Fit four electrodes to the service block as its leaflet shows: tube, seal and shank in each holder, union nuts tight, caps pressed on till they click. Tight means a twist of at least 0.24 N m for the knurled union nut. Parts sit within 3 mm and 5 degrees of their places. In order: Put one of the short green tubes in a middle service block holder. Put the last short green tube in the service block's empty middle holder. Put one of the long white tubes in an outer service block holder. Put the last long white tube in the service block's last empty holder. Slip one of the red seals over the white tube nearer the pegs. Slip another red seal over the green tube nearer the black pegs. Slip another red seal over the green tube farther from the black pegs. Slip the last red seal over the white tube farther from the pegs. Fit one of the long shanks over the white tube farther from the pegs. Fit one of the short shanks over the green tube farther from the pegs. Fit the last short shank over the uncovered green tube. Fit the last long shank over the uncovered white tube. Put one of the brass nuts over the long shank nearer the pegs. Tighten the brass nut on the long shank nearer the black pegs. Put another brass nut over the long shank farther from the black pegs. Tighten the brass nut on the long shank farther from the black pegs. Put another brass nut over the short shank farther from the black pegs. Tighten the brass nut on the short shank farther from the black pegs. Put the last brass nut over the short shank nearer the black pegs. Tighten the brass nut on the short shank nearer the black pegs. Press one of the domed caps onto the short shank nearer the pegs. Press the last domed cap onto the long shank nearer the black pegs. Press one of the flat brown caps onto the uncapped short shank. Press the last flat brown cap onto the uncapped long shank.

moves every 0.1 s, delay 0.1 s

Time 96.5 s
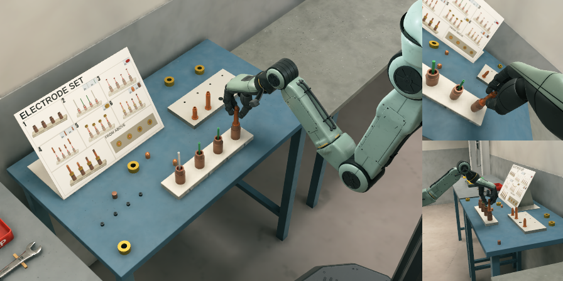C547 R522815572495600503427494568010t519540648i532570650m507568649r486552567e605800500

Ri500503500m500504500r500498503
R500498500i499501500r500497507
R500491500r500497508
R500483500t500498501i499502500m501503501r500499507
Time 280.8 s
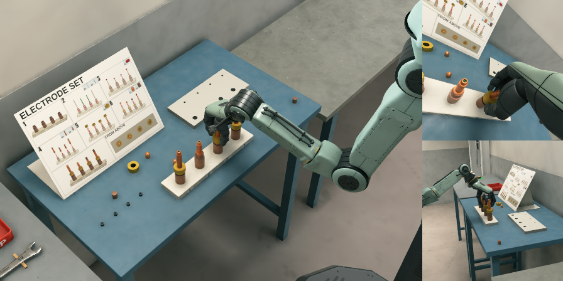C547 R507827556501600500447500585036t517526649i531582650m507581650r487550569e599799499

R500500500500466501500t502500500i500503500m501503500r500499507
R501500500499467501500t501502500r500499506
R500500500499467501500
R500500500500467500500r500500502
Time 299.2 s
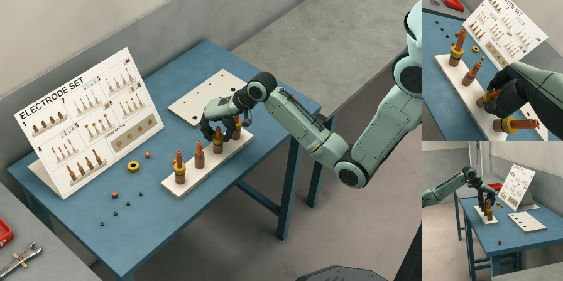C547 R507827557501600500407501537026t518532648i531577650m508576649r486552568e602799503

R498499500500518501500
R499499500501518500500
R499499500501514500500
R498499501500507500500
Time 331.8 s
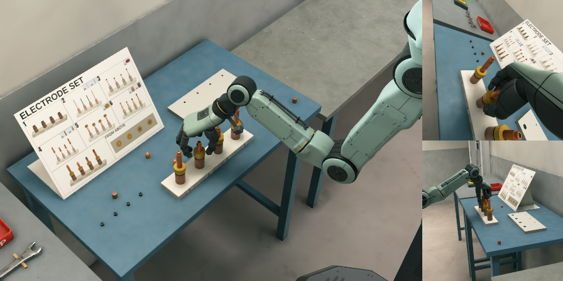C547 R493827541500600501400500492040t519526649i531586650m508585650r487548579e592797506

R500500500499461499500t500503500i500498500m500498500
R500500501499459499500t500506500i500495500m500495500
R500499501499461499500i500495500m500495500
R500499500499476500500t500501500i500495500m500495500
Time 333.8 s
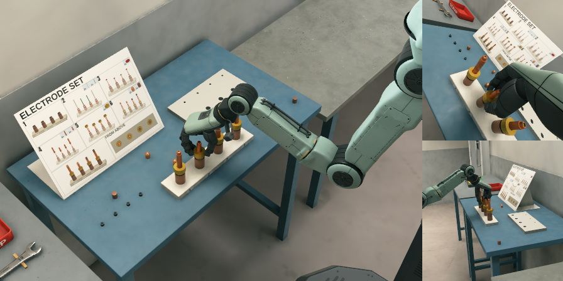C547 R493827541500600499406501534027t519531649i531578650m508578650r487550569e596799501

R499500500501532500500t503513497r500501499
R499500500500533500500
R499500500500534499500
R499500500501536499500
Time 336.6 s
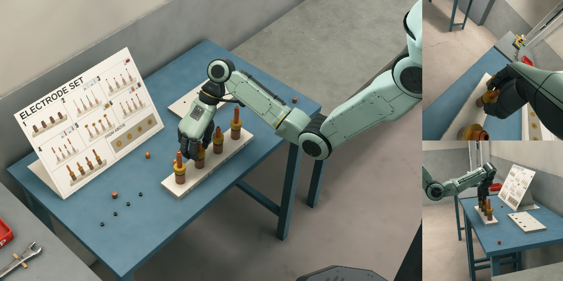C547 R493827541499600500437500422031t519529648i531580650m508580650r487548580e577788520

Rt500503499i499499499m500499499
R500500500500503500500t501508498i499497499m500497498r500500497
R500500501500518500500t501513497i500494498m500495497r500500496
R500500500500534500500t501508498i500496499m500496498
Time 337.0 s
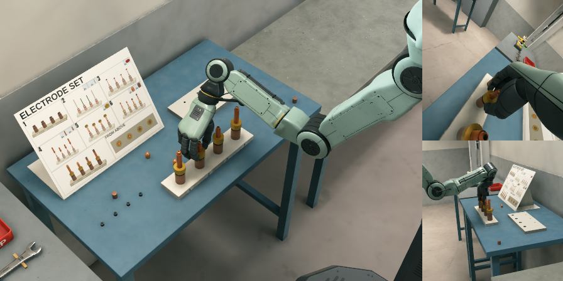C547 R493827541500600500437500423030t519530648i530579650m508578650r487549579e577788520

R501500499500540500500t501508499i499495499r500500497
R501499499500540500500t501509498m499496499r500500497
R500500499500538500500t502511498i499494499m499495499r500500497
R500500500501536501500t503511498r500501497
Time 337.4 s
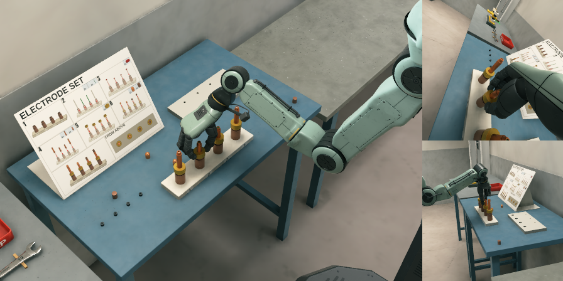C547 R493827541501600500405501469028t518531648i531579650m508578649r487549574e588795511

R500500500501535501500r500501497
R500500499501534500500r500501497
R499500499501533500500r500501497
R499500499501532500500
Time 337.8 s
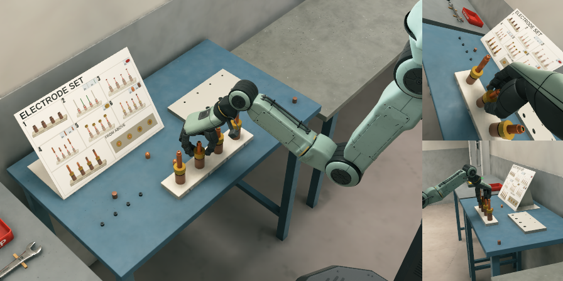C547 R493827541500600499403500522027t519531648i531579650m508577650r487550570e596798502

R499500499500531500500
R499500499500531500500r500501499
R499500499501533499500
R499500499501534499500
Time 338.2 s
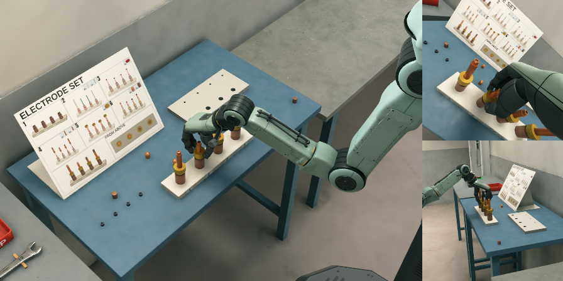C547 R493827541500600499425500566027t518531648i531578650m507577650r487551568e596799499

R499500500500535499500
R498500500500537499500t503509498i499496499m500497499
R498500500501539499500t501503500i500499500m500499500
R498500500501535499500t501500500i500501500m500501500
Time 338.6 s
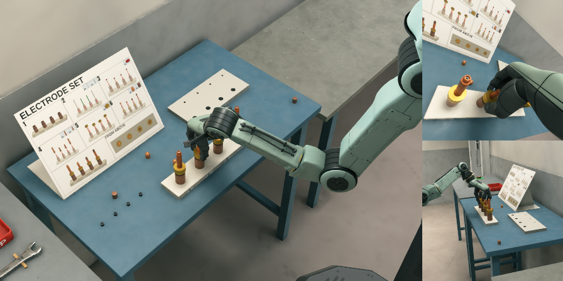C547 R493827541499600499470500595027t518531648i531578650m507577650r487551567e587796497

R498500499500506499500t501500500
R499500500500475499500t501500500i500502500m500501500
R501499500500463499500t500499500i500502500
R502499500500462500500t499497500i500504500m500502500
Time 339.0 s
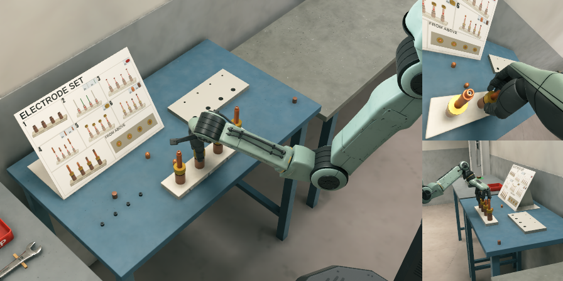C547 R492827541500600500480500598031t519529649i531579650m507579650r487551567e584795497

R501500500500463500500t499496499i500505500m500507499r500499503
R500501500500465500500t500497500r500497507
R499501500499466500500t501500500m501504500r500497508
R500501500499467500500i500501500r500499507
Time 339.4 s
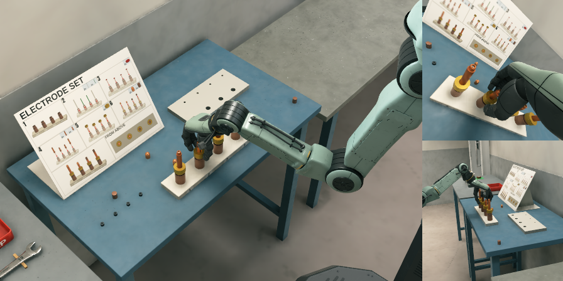C547 R493827541501600501431500572040t518525648i531585650m507585649r487550571e594798498

R501501500500468501500r500500505
R501500500500468501500
R500500500499468500500r500500502
R499500500499467500500
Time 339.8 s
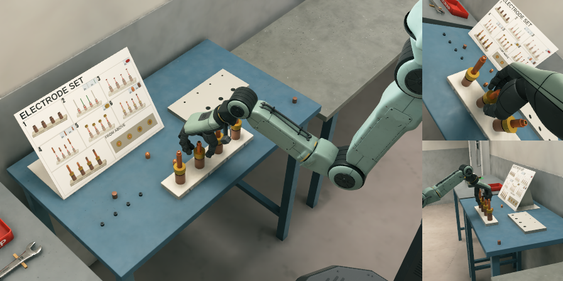C547 R493827541500600501405500530040t519526649i531585650m508586650r487548579e596799501

R500501500499465500500
R500500501499464500500
R500500501499462499500
R500500500499461499500t500502500i500499500m500499500
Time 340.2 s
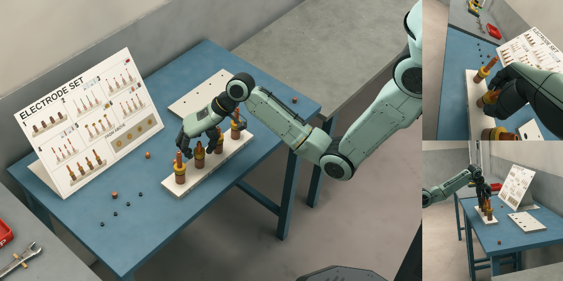C547 R493827541500600501402500478040t519526649i531585650m508586650r487548580e591796508

R500500500499459499500t500505500i500495500m500495500
R500500500499461499500
R500499500499476500500t500504500i500495500m500495500
Rt500499500i500495500m500495500
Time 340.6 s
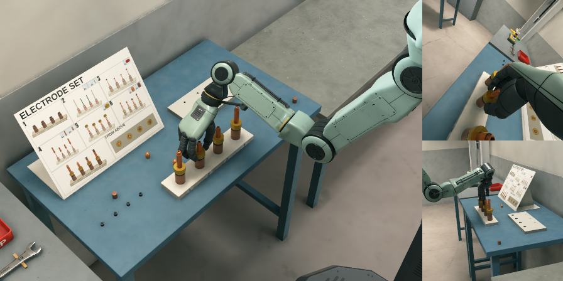C547 R493827541500600500432500426033t519530649i531581650m508582650r487548580e578789519

R501499500500498499500i499500500m500495500
Rt500501500i500499500m499500500
R500500500t501507499i500497499m500498499r500500499
R500500500500504500500t501511498i500494499m500496498r500500496
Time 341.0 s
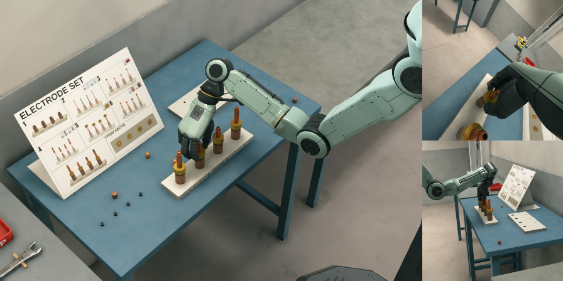C547 R493827541500600500438500421031t519529649i531581650m508579650r487548580e576788520

R500500500500519500500t501509498
R501500500500534500500m500496499r500500496
R501500499500539500500t501509498i499494499m500496499r500500497
R500500499500540500500t502510498m500495498r500500497
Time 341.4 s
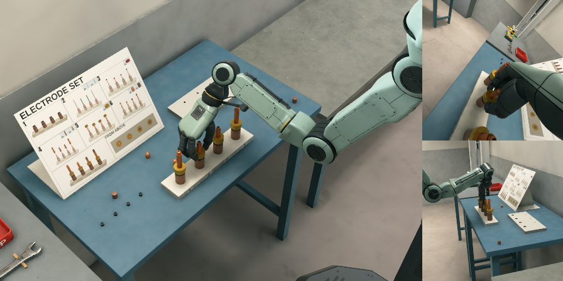C547 R493827541501600500419500441028t519531648i531579650m508578650r487548575e582792516

R500500500501539501500t503512498i498493498r500501497
R500500499501537501500t503513497m500494498r500501497
R500500499501535500500r500501497
R500500499501533500500t503513497m499495498r500501497
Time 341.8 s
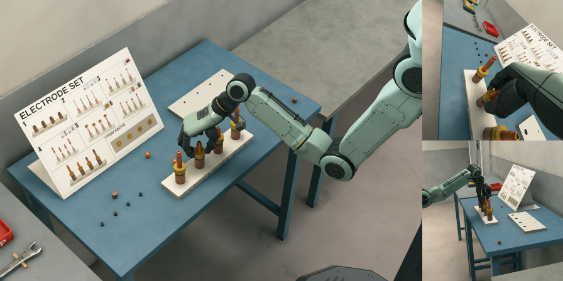C547 R493827541500600500400500497028t518531648i531579650m508578649r487549571e593797506

R499500499501532500500
R499500499501532500500r500501498
R499500500501532500500
R499500500500532500500
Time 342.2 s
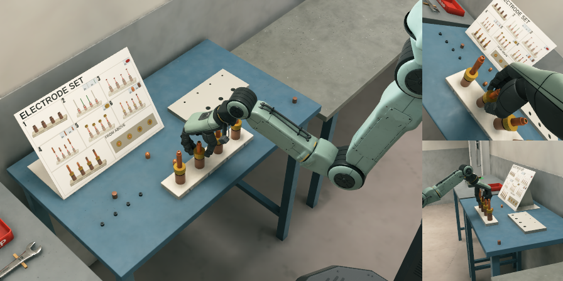C547 R493827541500600500411501546028t518531648i531579650m507578649r487550568e596799500

R499500499500533500500
R499500499501534500500
R498500500501535499500
R498500500501537499500t503510498i499495499m500497499r500501500
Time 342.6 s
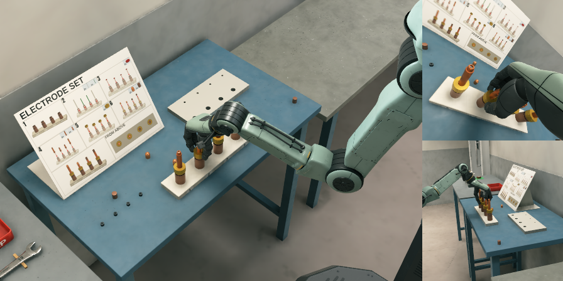C547 R493827541499600499445500583027t518531648i531579650m507577649r487551567e593798498

R498500500500539499500t501504500i500498500m500499500r500501500
R498500500500535499500t501500500i500501500m500501500r500499500
R498500500501506499500t501500500r500499500
R499500500500475499500t501500500i500502500m500501500
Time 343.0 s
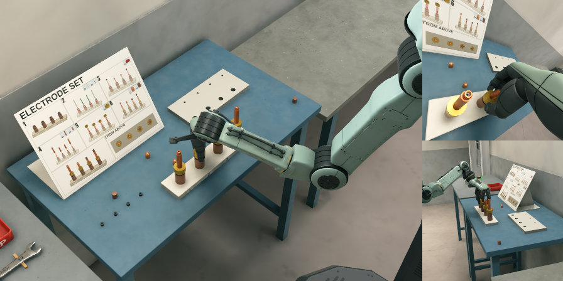C547 R493827541499600500497500600030t517530649i531579650m507578649r487551567e580794497

R501499500500463499500t500500499i500502500
R502499500500462500500t499498500i500504500m500503500
R501500500500463501500t499496500i500504500m500504500
R500501500500465500500t500497500i500504500m500504500r500500501
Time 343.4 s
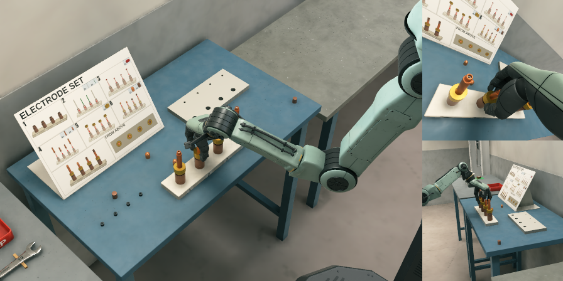C547 R493827541501600500453500588033t518528648i531582650m507580650r487551567e590797497

R500501500500466500500t501499500m500503500r500498506
R500500500499467501500t501501500m501502500r500498509
R500500500499468501500t501501500r500498507
R500500501500468500500r500500505
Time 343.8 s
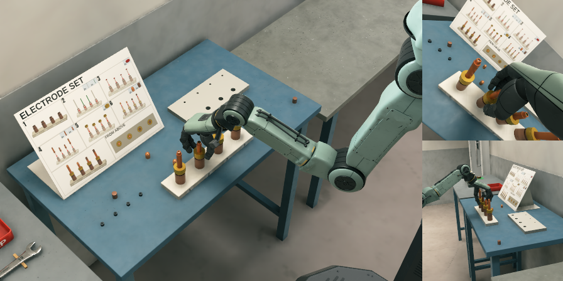C547 R493827541500600500415500552040t519526649i531585650m508585650r487549573e596799499

R500500501500468500500r500500503
R500500500499467500500r500500503
R500501500499466500500
R500500500499464500500
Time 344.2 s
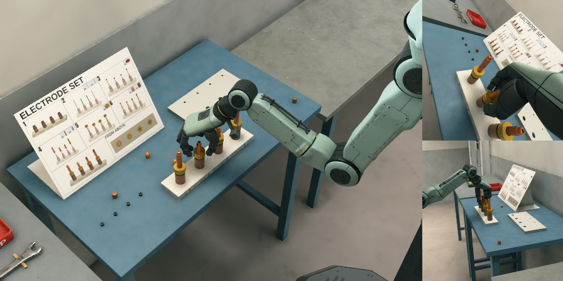C547 R493827541500600501400500505040t519527649i531585650m508585650r487548579e594798504

R500500500499462499500
R500500500499461499500t500502500i500498500m500499500
R500500500499459499500t500505500i500495500m500496500
R500499500499461500500i500495500m500496500
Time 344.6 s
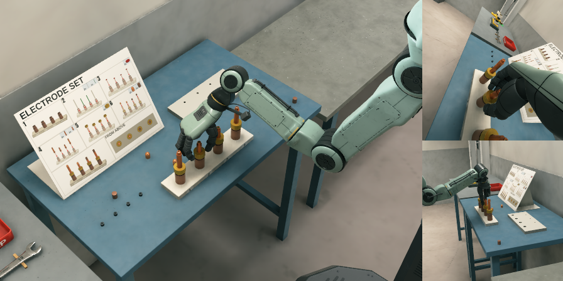C547 R493827541500600501413500450039t519527649i531585650m508585650r487548580e585793514

R500499501499476500500t500504500i500494500m500495500
R500499500499492499500t500499500i500494500m500496500
Ri500499499m500496500
Ri500500499m500495500
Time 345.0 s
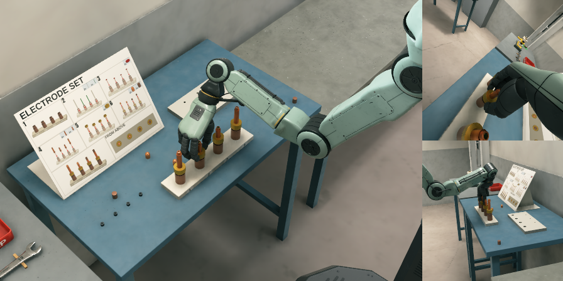C547 R493827541500600500438500421030t519530649i531580651m508579650r487548580e577788520

R500500501500503500500t500503499i500496499m500499499
R500501501500518500500t501508499i499494500m500498499r500501498
R501501500500534500500t501509498i499494499r500500496
R501500500501540500500t501509499i499493499m500497499
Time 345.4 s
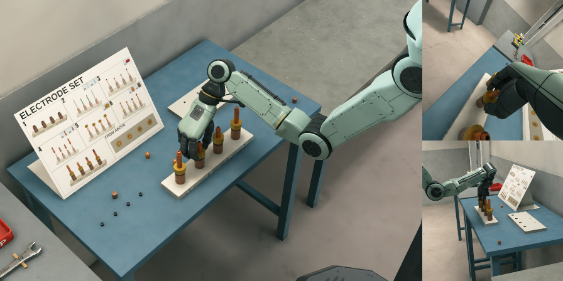C547 R492827541500600500429500429029t519530648i531579650m508578649r487548579e579789518

R501500500501540500500t502510498i499493498m500496498r500500496
R500500500500539500500t502511498i499492498m500495498r500500497
R500501500500537500500t502512497i498491497r500500497
R501500499501535501500r500501497
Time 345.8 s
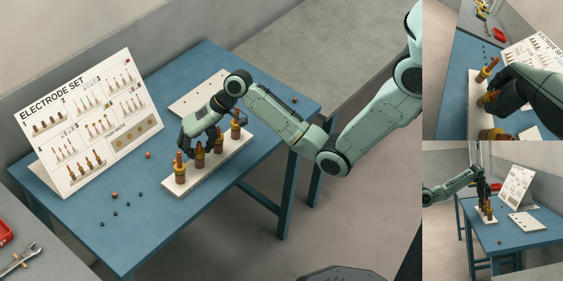C547 R493827541501600499402501482027t518531649i531578650m508577649r487549574e591796508

R501500499501534501500r500501497
R500500500501533500500i499492498r500501497
R500500500501532500500
R500500499501531500500t503512497r500501498
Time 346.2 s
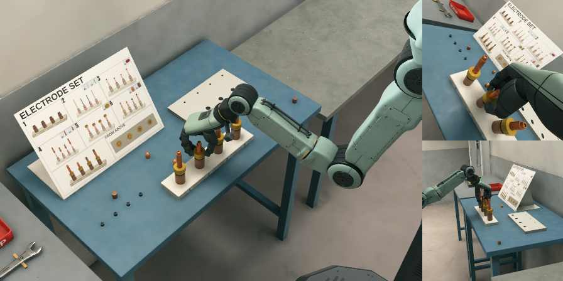C547 R493827541500600499406500534027t518531648i531578650m508577649r487550570e596799501

R499500499500532500500
R499500499500533500500
R499500499501534499500r500501499
R499500499501535499500
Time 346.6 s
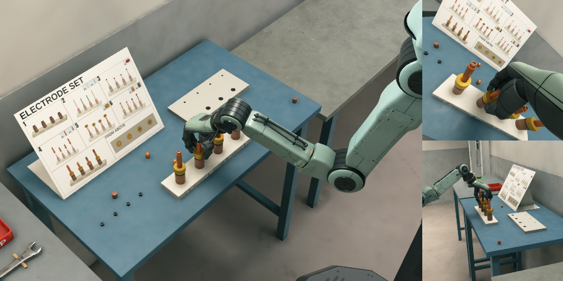C547 R493827541499600499434500575027t518531648i531578650m508577649r487550568e594798498

R499500500500537499500t503509498i499494498m499497499
R499500500500539499500t501503500i500498500m500499500
R499500499500535499500t501500500i500501500m500501500r500499501
R498500499500506499500t501500500
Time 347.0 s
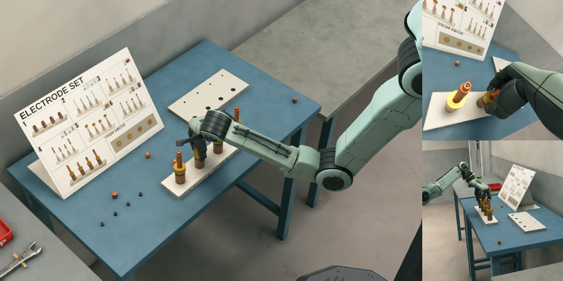C547 R493827541500600500485500599028t518530648i531578650m508577649r487551568e583795497

R499500500500475499500t501500500i500501500m500501500
R501499500500463500500t500499500i500502500
R502499500500462500500t500497500i500504500m500503500
R500500500500463500500t499496500i500504500m500504500
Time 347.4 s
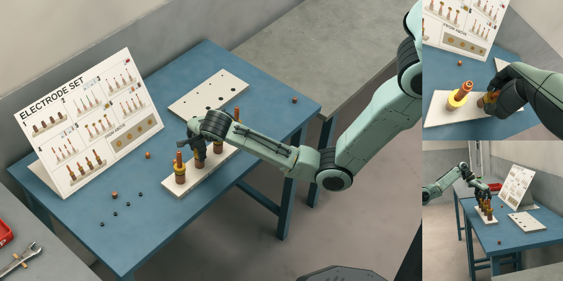C547 R493827541500600500466500594032t519529648i531579650m508580650r487550568e587796497

R499501500500464500500t500497500i500504500m500505500r500500502
R500501500499466501500t501500500i500504500r500499506
R501500500499468501500r500498507
R501500500500468500500i499501500m500501500r500499506
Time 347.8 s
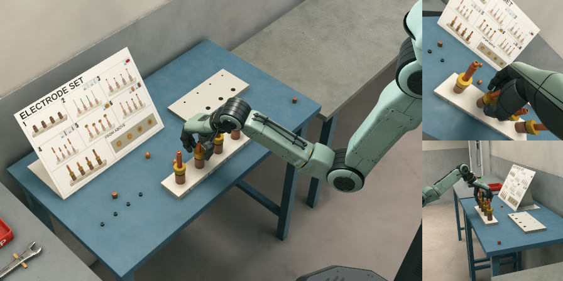C547 R493827541501600500422500563040t518525648i531585650m508585650r487550571e595799499

R500500500500468500500r500499505
R499500500499468501500
R499500500499467500500r500500502
R500500501499465500500
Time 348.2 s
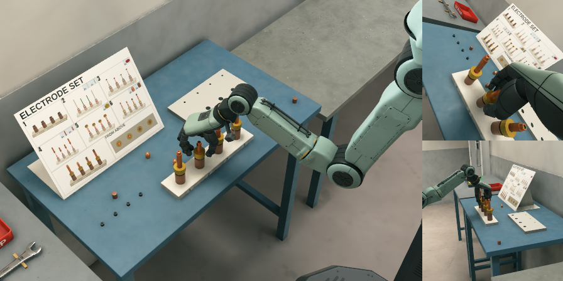C547 R493827541500600501402500518040t519526648i530586650m508586650r487548579e595798503

R500500501499464500500
R500500500499462500500
R500500500499461499500t500501500i500498500m500498500
R500500500499459499500t500505500i500495500m500495500
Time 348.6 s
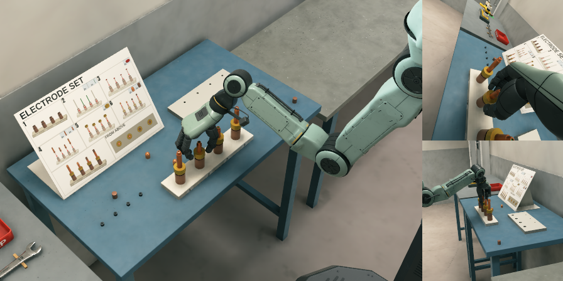C547 R493827541500600501407500463040t519526648i530586650m508586650r487548579e588795511

R500499500499461500500i500495500
R500499501499476500500t500504500i500495500m500495500
Rt500499500i500495500m500495500
R501499499i500499500m500495500
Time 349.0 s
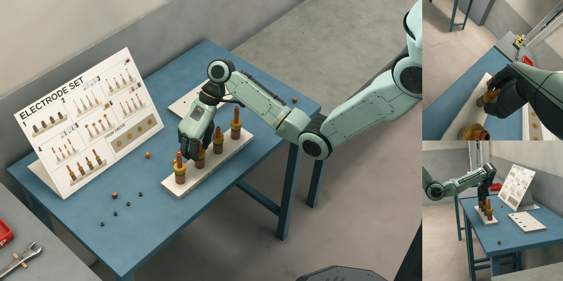C547 R493827541499600500437500422031t519530649i531581650m508580650r487548579e577788520

R501499499500500499500t500501500i500498500m500499500
Rt501506499i500496499m500498499r500500499
R500500501500503500500t501511498i499494498m500496498r500500497
R501500500500517500500t501511498i499494498m500495498r500500496
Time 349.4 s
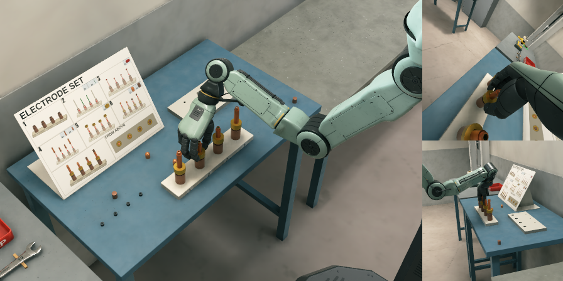C547 R493827541500600500438500422030t519530649i531579650m508578650r487548579e577788520

R501500500500532500500t500508499i499495499m500496499
R500500500500538500500r500500497
R500500500500538500500t502510498i499494499m500495498r500500497
R500500500501537501500t503511497i499494498r500500497
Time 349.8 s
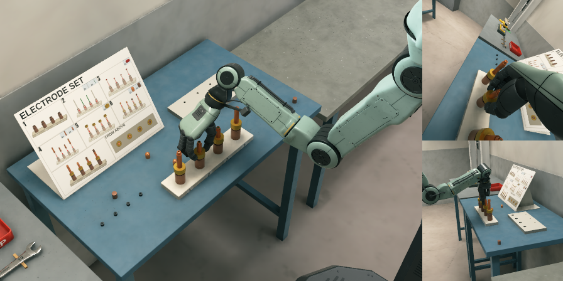C547 R493827541501600500412501452028t518531649i531579650m508578650r487548575e585793514

R500500500501535501500t503512497r500501497
R500500500501534500500r500501497
R500499500501530500500t504512498r500501497
R500499500500518501500m499494498
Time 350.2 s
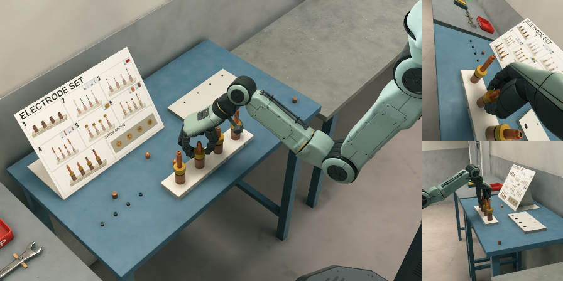C547 R493827541501600500400501505027t517531648i531578650m509578650r487549571e594798505

Rt506511498r500501498
R500499500501501500500
hold
Rm500495498r500501499
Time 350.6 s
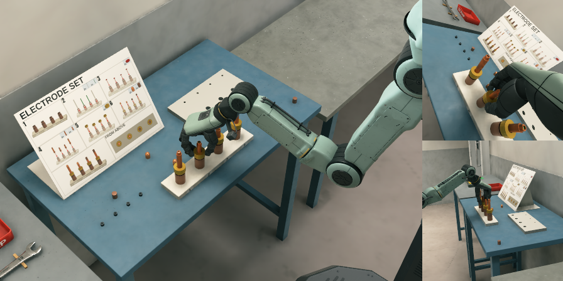C547 R493827541500600500402500521027t517531648i531578650m508577650r487550568e596798502

R500500500500502500500t506515496i499493498m500494497r500501500
R500500500500508500500t507525493i498488497m500489496r500500501
R500499500500514500500t508530490i497485495m499487494r500500501
R499499500500517500500t508531490i497484495m499485494
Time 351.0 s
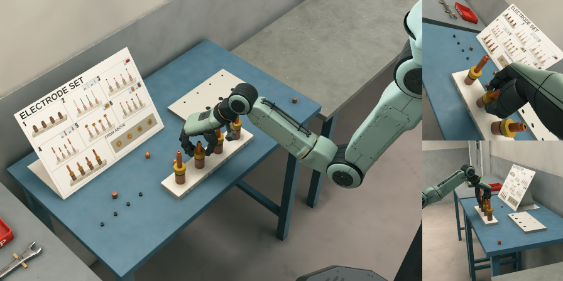C547 R493827541500600500403500526026t517532648i531578650m508577649r487551568e596798502

R499499500500518500500t509531490i497484495r500501499
R499499501500519500500
R500499501500519500500t511532489
R500499501501518500500
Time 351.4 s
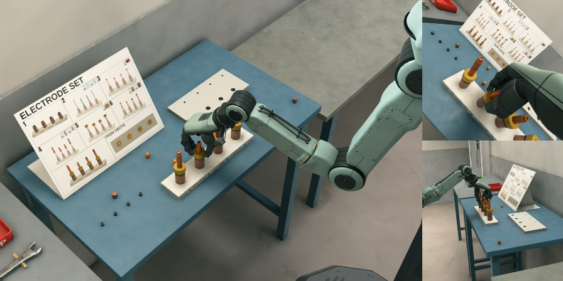C547 R493827541500600500414501551025t515532648i531576649m508577649r487552567e596799500

R500499501501517500500
R500499501500511500500
hold
Rt515532489
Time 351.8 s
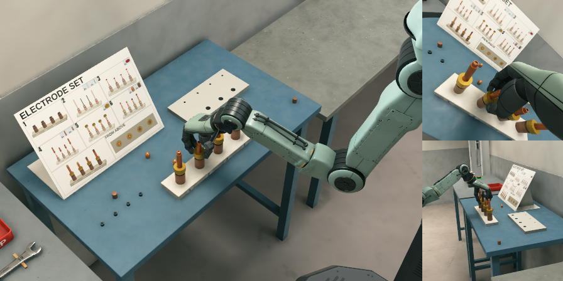C547 R493827541500600500427500568025t514532648i531576649m508577649r487552567e595799498

hold
R500499501500503500500
R500499501500509500500
R500499501500515500500t516533489
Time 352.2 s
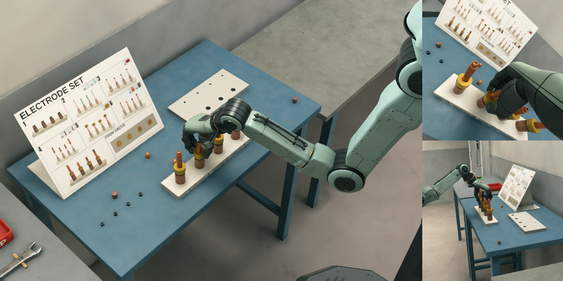C547 R493827541500600500429500570025t514532648i531576649m508577649r487552567e595799498

R500499501501518500500
R500499501501519499500
R498500499500518500500t516533489i497484495m500489496
R497500499500517500500
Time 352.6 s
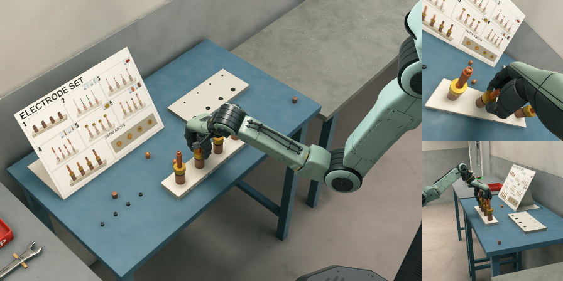C547 R493827541500600500449500586024t514532648i531576650m508574648r487552567e592798498

R497500499500511500500t519533489
R498500499
Rt522534488m499489495
hold
R497500499499503499500
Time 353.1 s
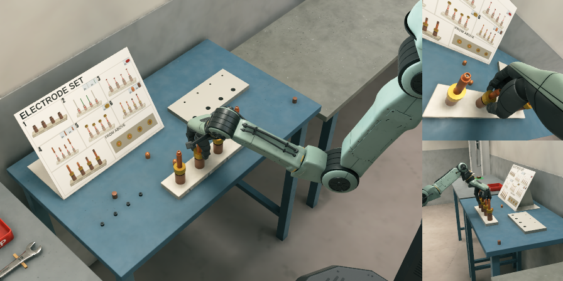C547 R493827541500600501459499591023t512533648i532576650m508574649r487552567e590797497

R497500499499509499500t522533488i496483494
R497500499500515500500
R497500499500518500500
R497500499499520500500
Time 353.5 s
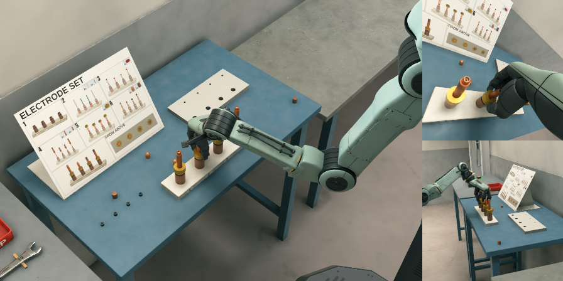C547 R493827541500600501470499595023t512532648i531576650m508574649r487552567e587796497

R497500499499520500500
R495499498500518500500t510530490i498485495
R493499499500511500500
hold
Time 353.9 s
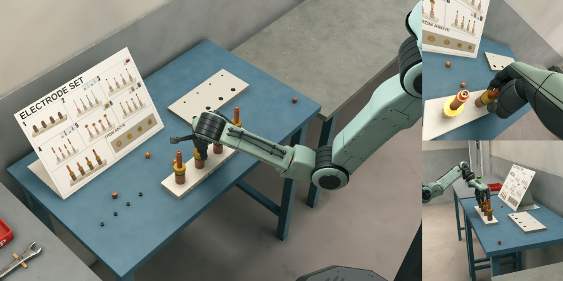C547 R494827541500600500497500600020t511534647i531577650m507571647r487552567e581794497

hold
Rt511521494i498489496m500494497
Rt504507499i499496499m500498499
Rt500499500i500501500m500501500
